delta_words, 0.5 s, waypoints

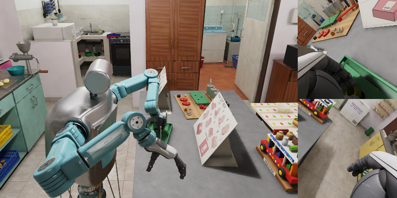R 54 572 657, 0 100 0, 98 0 -22, 96, tips 15 -12 123, 21 106 124, 4 106 125. L 74 790 1305, 0 100 0, -47 0 -88, 16, tips 15 -32 124, 24 -62 125, 6 -63 125. Base. Camera 854, 0 41 91, 100 1 0

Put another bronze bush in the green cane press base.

R right 0t500500500i500500500m500500500 L down 12 away 2 tipnear 5 ccw 1 tipleft 3 close 14t501491497i499504499m500504498 B500501500
